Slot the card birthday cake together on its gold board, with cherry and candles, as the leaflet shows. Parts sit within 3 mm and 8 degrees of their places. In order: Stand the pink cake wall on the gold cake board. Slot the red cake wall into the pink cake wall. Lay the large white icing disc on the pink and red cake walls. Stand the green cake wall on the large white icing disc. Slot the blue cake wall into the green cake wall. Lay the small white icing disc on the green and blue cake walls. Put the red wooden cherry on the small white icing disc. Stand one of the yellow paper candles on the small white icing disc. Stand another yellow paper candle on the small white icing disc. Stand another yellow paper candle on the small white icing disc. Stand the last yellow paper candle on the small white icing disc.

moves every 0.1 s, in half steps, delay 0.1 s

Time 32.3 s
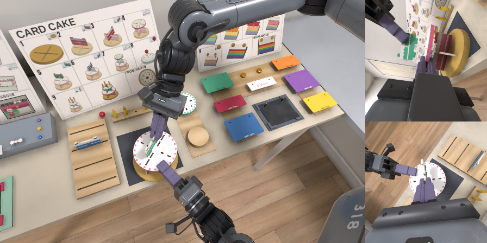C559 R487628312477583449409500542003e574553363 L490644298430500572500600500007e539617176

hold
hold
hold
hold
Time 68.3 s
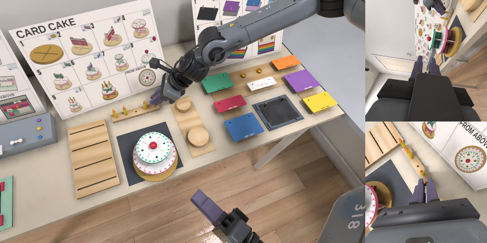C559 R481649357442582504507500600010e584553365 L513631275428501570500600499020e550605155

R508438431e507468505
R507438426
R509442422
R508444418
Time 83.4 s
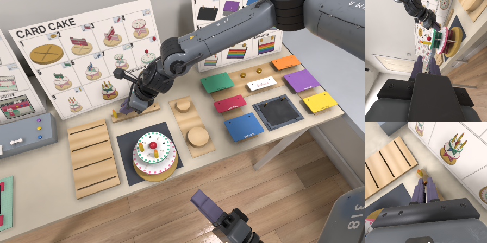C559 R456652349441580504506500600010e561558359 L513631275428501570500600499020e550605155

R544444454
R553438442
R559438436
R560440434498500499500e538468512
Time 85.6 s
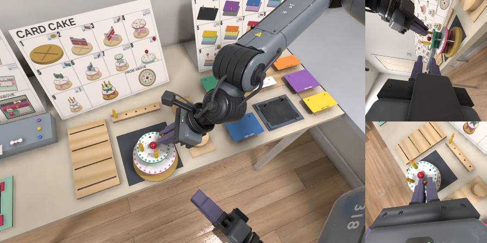C559 R492629311441580504507500600010e581549365 L513631275428501570500600499020e550605155

hold
R500502500
hold
hold
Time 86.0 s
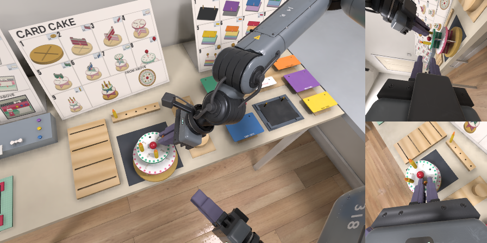C559 R492631311441580504506500600010e581549365 L513631275428501570500600499020e550605155

R500502500500500500514
R500502500500500500508
hold
hold
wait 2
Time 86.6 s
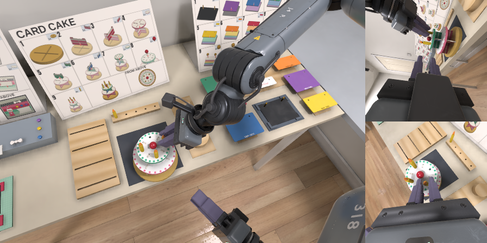C559 R492631311441580504506500600018e581550365 L513631275428501570500600499020e550605155

R500492500
R500480500
R500466500
R500454500
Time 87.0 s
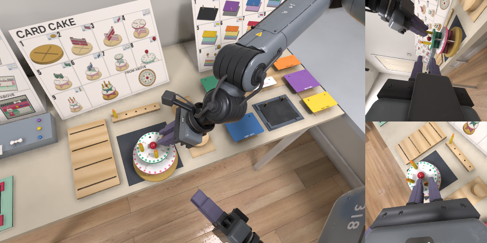C559 R492628311441580504506500600018e581548365 L513631275428501570500600499020e550605155

R486452510500500500506
R461464531
R440484549e482482498
R429508555e474496497 Le503498499
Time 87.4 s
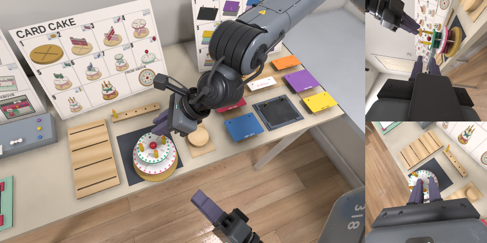C559 R486619316440580504506500600023e580543365 L513631275428501570500600499020e550605155

R424524558e470510496
R425534560e467516492
R428542559e463522491
R428544557e461524490
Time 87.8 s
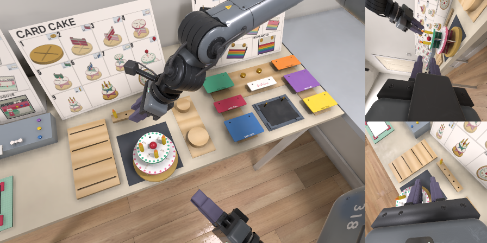C559 R470625329441580504506500600024e573543364 L513631275428501570500600499020e550605155

R431548556e456526486
R432552554e453528483
R438554550501500503500e452528481
R448556543e454530479
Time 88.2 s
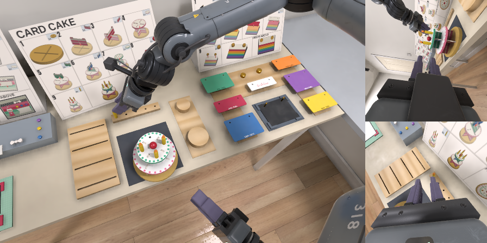C559 R454636341441580503506500600024e563549361 L513631275428501570500600499020e550605155

R463550531e468530482
R481534517
R494520506
R499510502
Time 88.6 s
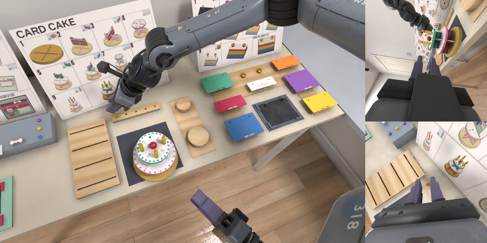C559 R447645347440580504506500600024e555554357 L513631275428501570500600499020e550605155

hold
hold
hold
R500518500
R500536500
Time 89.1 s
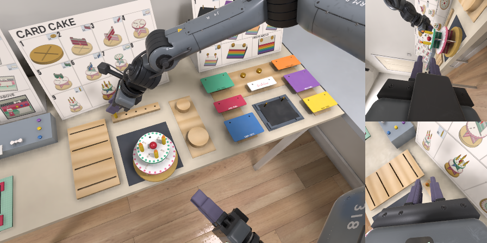C559 R447645347440580504506500600024e555555357 L513631275428501570500600499020e550605155

R499538497
R499528497500502500500
R500524500
R501520503
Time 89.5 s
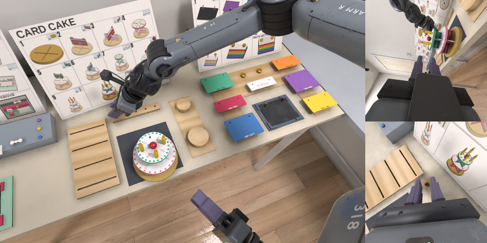C559 R447653347440580504507500600024e553560355 L513631275428501570500600499020e550605155

R500512500
R501504498
hold
R500500500500500500476
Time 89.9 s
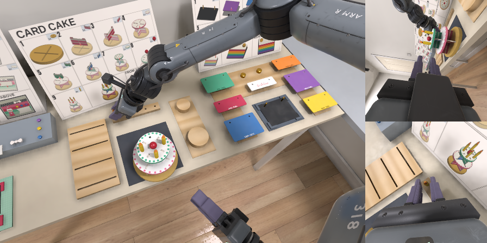C559 R447655347440580504507500600024e553561355 L513631275428501570500600499020e550605155

hold
R500500500
hold
hold
hold
